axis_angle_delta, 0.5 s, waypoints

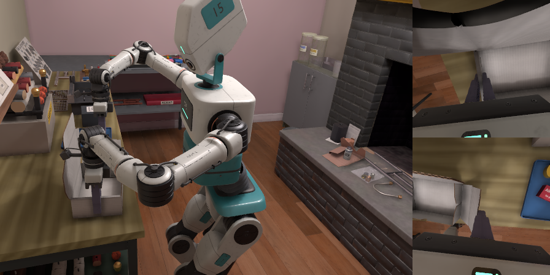R 446 -169 937, 1 9 -100, -4 -100 -9, 0. L 461 163 854, 2 0 -100, -4 -100 0, 9. Base. Camera 378 1107 1559, -25 -87 -43, -97 24 7

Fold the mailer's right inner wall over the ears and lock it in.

right position: 0.3 8.4 2.3; rotation: -0.99 0.11 -0.01 5.2; gripper: 5.6
left position: 0.0 0.1 -0.6; rotation: 0.10 0.99 -0.13 1.0; gripper: 0.4
base: 0.0 0.0 0.0
